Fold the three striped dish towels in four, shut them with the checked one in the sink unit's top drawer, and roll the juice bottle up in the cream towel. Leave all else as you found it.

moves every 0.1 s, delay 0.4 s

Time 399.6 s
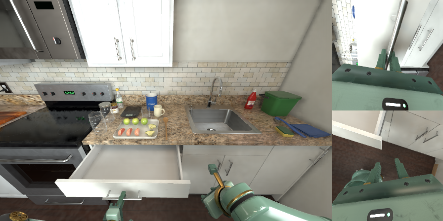C528 R539628308493586550588481544040e610594258 L441667329501521598500598479012e397598273 E500528

hold
hold
B499500500
B497500500
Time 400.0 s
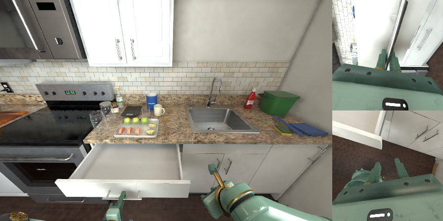C528 R539628309493586550588481544040e610594259 L441667329501521598500598479012e397598273 E500528

B495500500
B493500500
B492500500
B491500500
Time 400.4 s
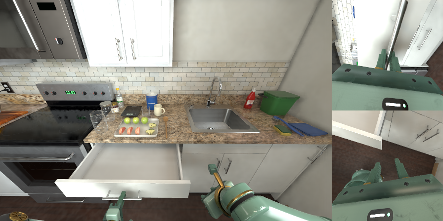C528 R539628309493586550588481544040e610594258 L441667329501521598500598479012e397598273 E500528

B490500500
B490500500
B490500500
B490500500
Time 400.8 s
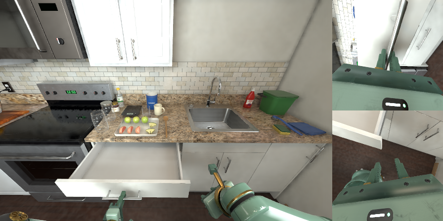C528 R539628309493586550588481544040e610594259 L441667330501521598500598479012e397598273 E500528

B491500500
B493500500
B495500500
B496500500
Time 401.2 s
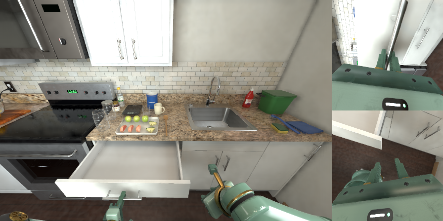C528 R539628309493586550588481544040e610594259 L441667330501521598500598479012e397598273 E500528

hold
hold
hold
L500499494500500500505
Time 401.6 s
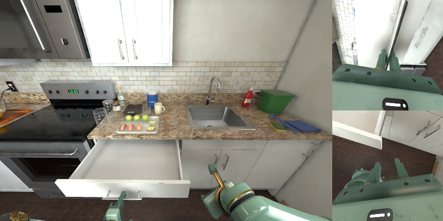C528 R539628309493586550588481544040e610594259 L441667329501521598500598479012e397598273 E500528

L500499489
L501499485
L501499483
L501499484
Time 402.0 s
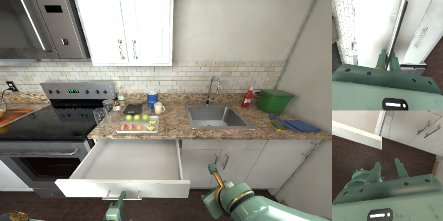C528 R539628309493586550588481544040e610594258 L441667329501521598500598479012e397598273 E500528

L501499485
L501499485
L501499485
L501499489
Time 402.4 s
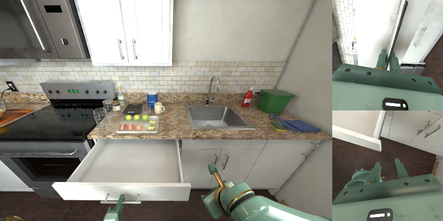C528 R539628309493586550588481544040e610594258 L441667325500521598500598479012e396599270 E500528

hold
hold
hold
L501499492
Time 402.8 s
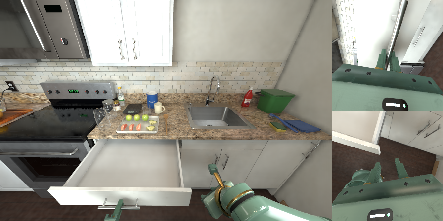C528 R539628309493586550588481544040e610594258 L441667319500521598500598479012e395600267 E500528

L501499486
L501499482e498502495
L501499481
L501499483
L501499484
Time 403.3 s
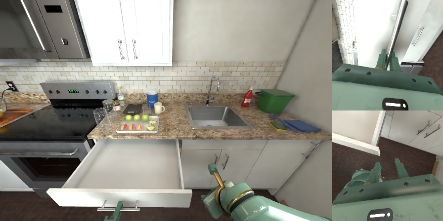C528 R539628309493586550588481544040e610594258 L441667318500521598500598479012e394601267 E500528

L501499483
L501499483
L501499488
hold
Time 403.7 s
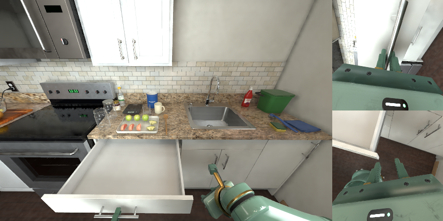C528 R539628309493586550588481544040e610594258 L441667312500521598500598479012e393602264 E500528

hold
hold
L501499498500500500510
L501499497500500500522
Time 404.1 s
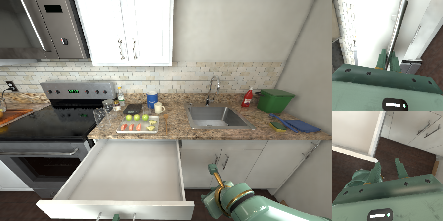C528 R539628309493586550588481544040e610594259 L441667306500521598500598479012e392603261 E500528

L501499494
L500498493500500500505
L500497489
L500496484500500500505
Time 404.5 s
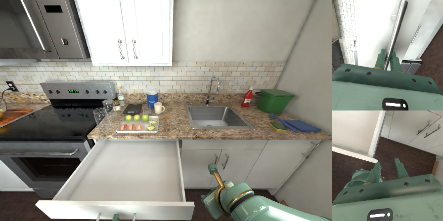C528 R539628309493586550588481544040e610594259 L441667306500521598500598479031e392603261 E500528

L500493481e497500494
R499500499500499500503 L501491482
R497500498498494497500 L501488486496500500500
R496500497497490495500 L502485490491500500503
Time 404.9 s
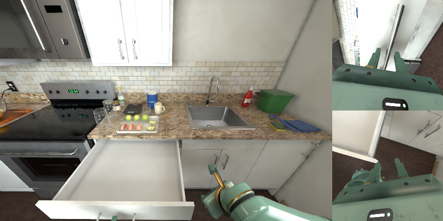C528 R539628309493586550588481544040e610594259 L441666302500521598500598479044e391603259 E500528

R494500497497487494500 L502482494488500500500
R494500496496486494505 L503480496488500500500
R494500497496487494500 L503479497489500500500
R495500497496487494500 L503479497489500500503
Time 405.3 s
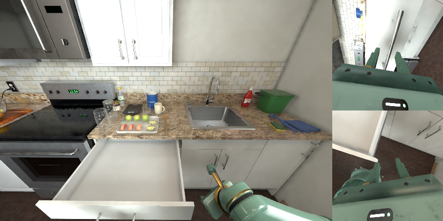C528 R538628308493587548585480549043e610594259 L441662295500525597500597475047e389602257 E500528

R494500496496487494500 L504480498489500500500e491485508
R494500496496487494503 L507481500489500500500
R493500497497487495500 L511483504486501499500
R493499497497487496500 L514484506484501498500
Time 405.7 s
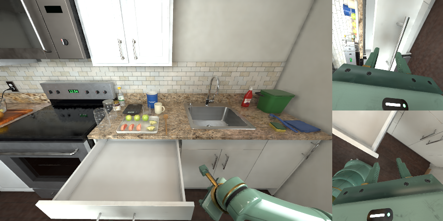C528 R536628307492590542571476566048e608593263 L442654293500542591500591458050e382595259 E500528

R493500497497487496500 L517485507483501498500
R492500497497487496500 L519486509482501499503
R492499497497487496500 L520486509482501499500e508487524
R492499497497487496503 L520485509482501498500e510485526
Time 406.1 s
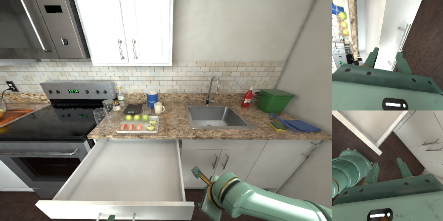C528 R533628305492593536555474579051e606592267 L446646293501559581500581441050e379589262 E500528

R492500497498487496500 L520485509482501498500e511484526
R492500497497487497500 L520486508482501498500
R493499497497487497500 L519485508482501498500
R493499497497487496500 L519485508482501498503
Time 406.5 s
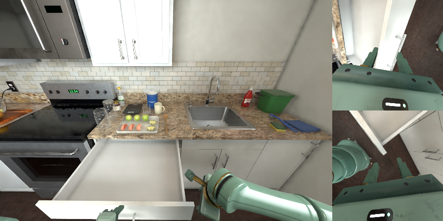C528 R530628304491595531539475589051e604591271 L453640296504576565500565424053e381584270 E500528

R493500497497487496500 L519484508482501499500
R493500497498488497503 L518485507483501499500
R495499497499492498500 L512490504489500499500
L504496500496500499500
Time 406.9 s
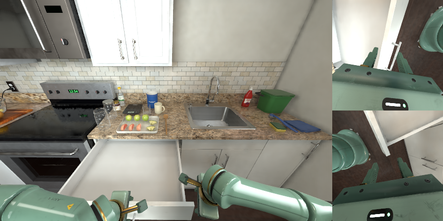C528 R527628303491596525519477595054e601591274 L462634300507590543500543410053e386577281 E500528

L500499499
hold
hold
hold
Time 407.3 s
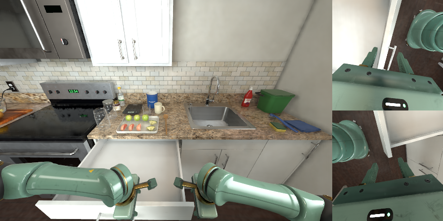C528 R524628302491597521502479598057e598590277 L469628303508597522500522402056e392570289 E500528

R500500500 B500500498
B499499492
B498498482
B498497472
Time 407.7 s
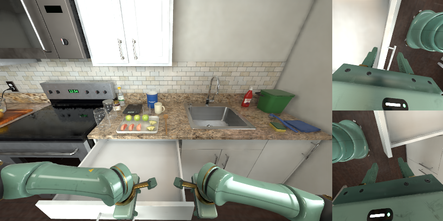C528 R524628302492597521502479598057e598590277 L469628303509597521499521402056e392570289 E500528

B497495463
B496494455
B495494447
B495493440
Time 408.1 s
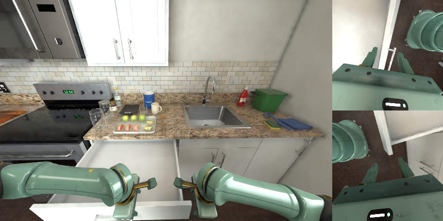C528 R524628302492597521502479598057e597590278 L469628303509597521499521402056e391570288 E500528

B494492434
B493492428
B493491423
B493491420
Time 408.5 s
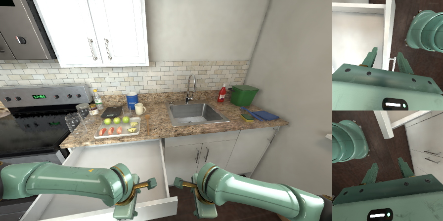C528 R524628302492597521502479598057e596590280 L469628303509597521499521402056e390570287 E500528

B493491419
B492491418
B492491419
B493491420
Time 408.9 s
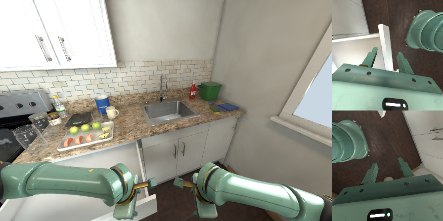C528 R524628302492597521502479598057e596590280 L469628303509597521499521402056e389570286 E500528

B493491422
B494491426
B494492431
B494493437
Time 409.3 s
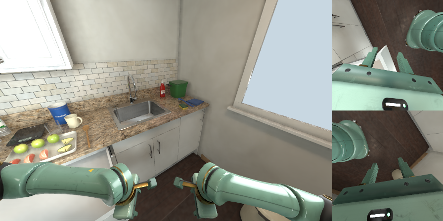C528 R524628302492597521502479598057e596590281 L469628303509597521499521402056e389570286 E500528

B495493444
B496494452
B497495459
B497496469
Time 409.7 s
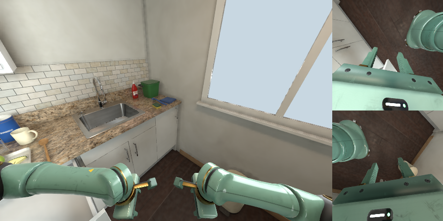C528 R524628302491597521502479598057e596590280 L469628303509597521499521402056e390570286 E500528

B498497478
B499499488
B500500495
B501500495
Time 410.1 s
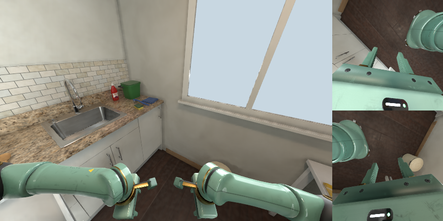C528 R524628302491597521502479598057e597590278 L469628303509597521499521402056e391570288 E500528

B501500491
B502500486
B503500480
B504500474
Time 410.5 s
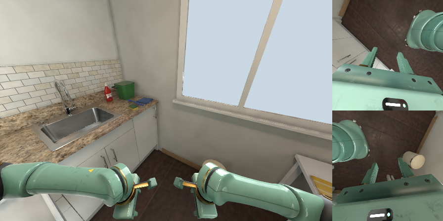C528 R524628302492597521502479598057e598590277 L469628303509597521499521402056e392570289 E500528

B505501469
B505501464
B506500459
B507500454
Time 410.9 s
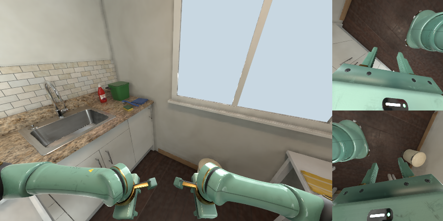C528 R524628302492597521502479598057e597590278 L469628303509597521499521402056e391570288 E500528

B507500449
B508500445
B509501441
B509501437
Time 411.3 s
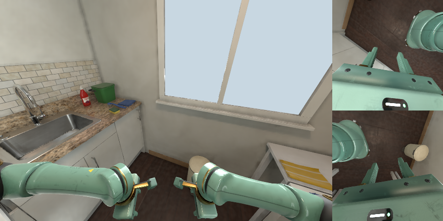C528 R524628302492597521502479598057e597590279 L469628303509597521499521402056e391570287 E500528

B509500433
B510500430
B511500427
B511500423
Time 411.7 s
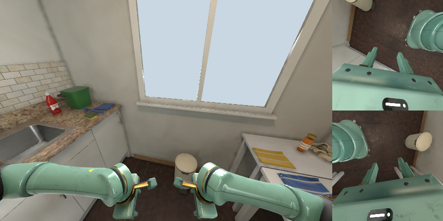C528 R524628302492597521502479598057e597590279 L469628303509597521499521402056e390570286 E500528

B511500421
B512501419
B512501417
B512500415
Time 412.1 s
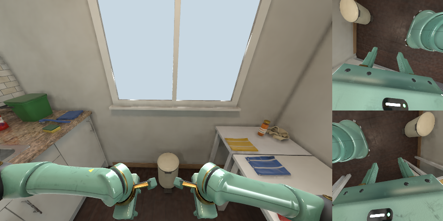C528 R524628302492597521502479598057e596590279 L469628303509597521499521402056e390570285 E500528

B513500415
B513500413
B512500413
B513500412
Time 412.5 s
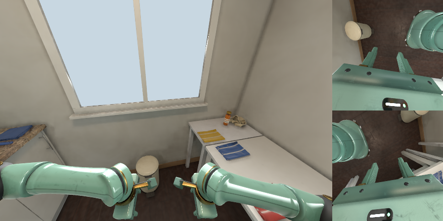C528 R524628302492597521502479598057e596590279 L469628303509597521499521402056e390570285 E500528

B513500413
B512500414
B512500414
B512500416
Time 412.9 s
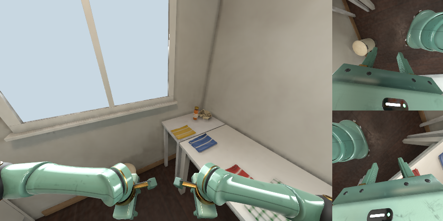C528 R524628302492597521502479598057e596590280 L469628303509597521499521402056e390570284 E500528

B512501417
B512501419
B512500422
B511500423
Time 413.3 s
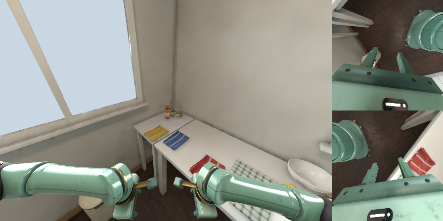C528 R524628302492597521502479598057e596590280 L469628303509597521499521402056e390570285 E500528

B511500426
B510500430
B510500433
B509501437
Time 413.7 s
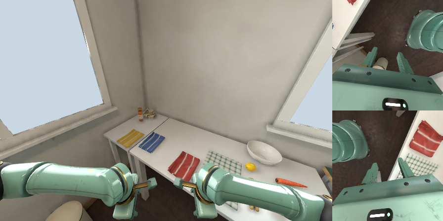C528 R524628302492597521502479598057e596590279 L469628303509597521499521402056e390570285 E500528

B508501441
B508500445
B508500449
B507500453
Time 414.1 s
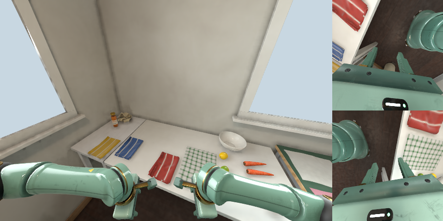C528 R524628302492597521502479598057e597590279 L469628303509597521499521402056e390570286 E500528

B506500459
B505501464
B504501469
B504500474
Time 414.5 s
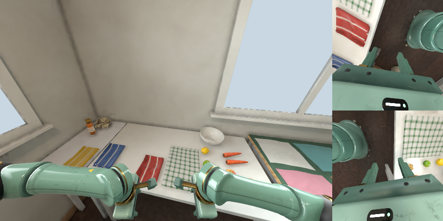C528 R524628302492597521502479598057e598590277 L469628303509597521499521402056e392570289 E500528

B503500479
B502500484
B502500490
B501500495
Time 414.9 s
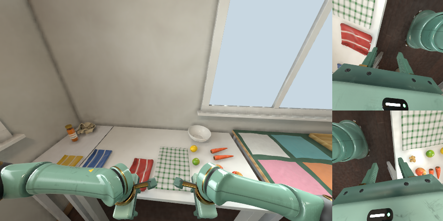C528 R524628302492597521502479598057e598590278 L469628303509597521499521402056e391570288 E500528

hold
hold
E500501
E500514
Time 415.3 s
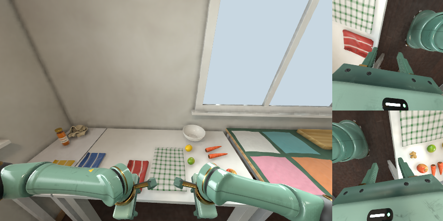C528 R524628302492597521502479598057e598590277 L469628303509597521499521402056e392570289 E500528

E500541
E500570
E500586
E500579
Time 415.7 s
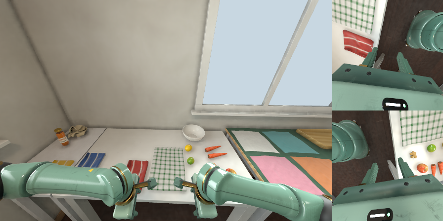C528 R524628302492597521502479598057e598590277 L469628303509597521499521402056e392570289 E500528

E500553
hold
hold
hold
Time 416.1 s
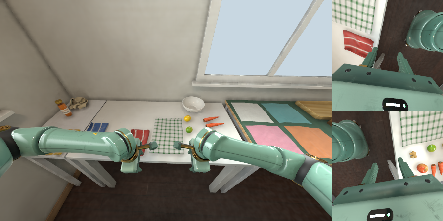C544 R524622304492597521502479598057e598584279 L469622305509597521500521402056e392564291 E500544

hold
hold
hold
R499509513499501499500 L503509514499500501503
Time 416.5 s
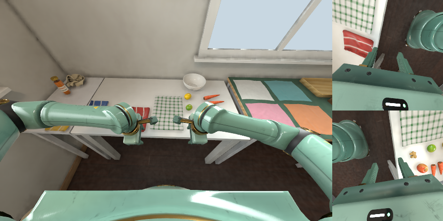C552 R524619306492597521502479598057e598581281 L469619307509597521500521402056e392561292 E500552

R498519527498501498503 L505519528498501502500
R497523533497501497500 L506523534498501503500
R497523533498501497500 L506523535498501503500
R497522532498501497500 L506522534498501503500
R497522531498501498500 L506522533498500503503
R497523531499502498500 L506524533498500503500
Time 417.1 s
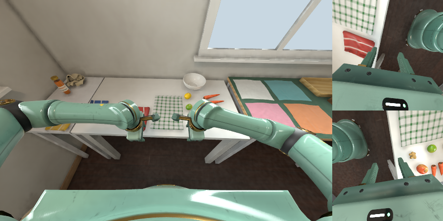C552 R523623312493598520502481598059e596583282 L470623313507598519499520402059e394563294 E500552

R498525528499502498503 L505526531499501502500
R498528525498501498500 L505528526499501501500
R497531522498500499500 L504531523498500500503
R497533520498500500500 L504533521498500500500
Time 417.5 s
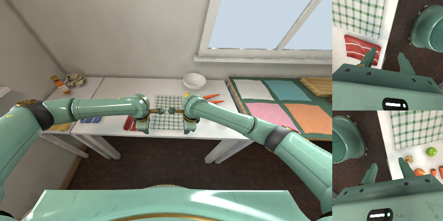C552 R522633326498599515503485599060e588585285 L473633327503599515497515401062e403567297 E500552

R498534519498500501503 L504534519498500500500
R498535518498500501500 L504535519498500500500
R497533517498500501500 L504533518498500500500
R498520510 L502521511
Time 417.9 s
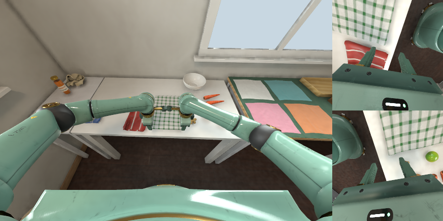C552 R521644336501599512504488599063e578588287 L475644338500599512496512401065e414572299 E500552

R499507504500500500500
R500500500
hold
R500502499 L500501500
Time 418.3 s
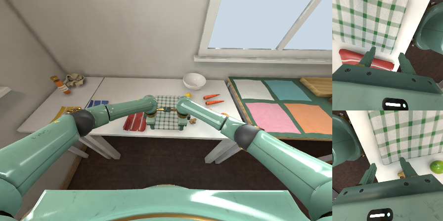C552 R520661345500600507504493600066e567589289 L477661347500600507496507400065e427579298 E500552

R500510500 L500510501
R499517500 L501517502
R499514500 L501515501
R500508500 L500508501500500500500
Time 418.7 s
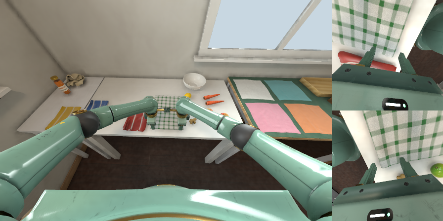C552 R520662346500600507504493600066e566589289 L477662348500600507496507400065e429580298 E500552

R500505500 L499505500
R500505500500500500492 L500505500500500500493
R500503502 L500503502
R500501505501500500484 L500502505501500500485
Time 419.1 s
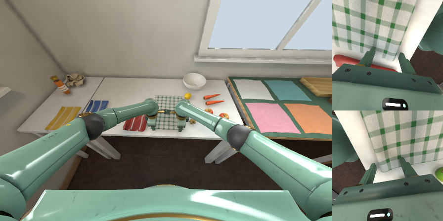C552 R520668346500600507504493600066e562590288 L477668349500600507496507400065e433582297 E500552

R501501506502500500500 L500501507502500500500
R501502506502500500490 L500501507503500500490
R501501506502500500500 L500501507503499500500
R500501505502500500492 L500501506503499500490
